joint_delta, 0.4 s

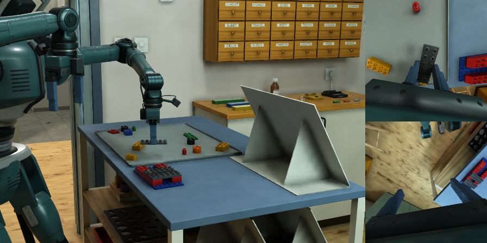R joints 118 51 -94 117 -66 98 -113, 369 -194 287, 0 0 -100, 0 100 0, 110. L joints 101 63 -116 113 -93 73 71, 408 293 73, 0 1 -100, 36 -93 -1, 31. Torso joints 435. Base. Camera 1049 -1260 503, -32 92 -21, 95 32 0

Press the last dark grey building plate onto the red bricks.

R501500501500501501500500 L467280529391542476769491 T498
